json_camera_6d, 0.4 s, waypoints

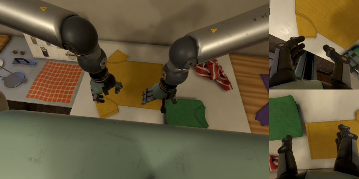R 117 52 567, -2 44 90, -99 -11 3, 126, tips 0 -75 145, 23 74 147, 0 74 147, -23 74 147. L -117 20 536, 0 44 90, 94 -30 15, 52, tips 0 36 145, 23 -34 146, 0 -34 146, -23 -34 146. Base. Head 6 64. Camera 1488, 0 -43 -90
{"right": {"position": [0.117, 0.052, 0.567], "rotation": [-0.109, 0.890, -0.443, -0.994, -0.106, 0.030], "gripper": 0.126, "thumb": [0.000, -0.075, 0.145], "index": [0.023, 0.074, 0.147], "middle": [0.000, 0.074, 0.147], "ring": [-0.023, 0.074, 0.147]}, "left": {"position": [-0.117, 0.020, 0.536], "rotation": [-0.335, -0.846, 0.415, 0.942, -0.299, 0.152], "gripper": 0.052, "thumb": [0.000, 0.036, 0.145], "index": [0.023, -0.034, 0.146], "middle": [0.000, -0.034, 0.146], "ring": [-0.023, -0.034, 0.146]}, "base": [0.000, 0.000, 0.000], "head": [0.098, 1.122]}

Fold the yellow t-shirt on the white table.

{"right": {"position": [0.116, 0.053, 0.569], "rotation": [-0.109, 0.890, -0.443, -0.994, -0.106, 0.030], "gripper": 0.118, "thumb": [0.000, -0.068, 0.145], "index": [0.023, 0.065, 0.147], "middle": [0.000, 0.065, 0.147], "ring": [-0.023, 0.065, 0.147]}, "left": {"position": [-0.117, 0.023, 0.541], "rotation": [-0.343, -0.843, 0.414, 0.939, -0.306, 0.155], "gripper": 0.053, "thumb": [0.000, 0.036, 0.144], "index": [0.023, -0.034, 0.146], "middle": [0.000, -0.034, 0.146], "ring": [-0.023, -0.034, 0.146]}, "base": [0.000, 0.000, 0.000], "head": [0.098, 1.121]}
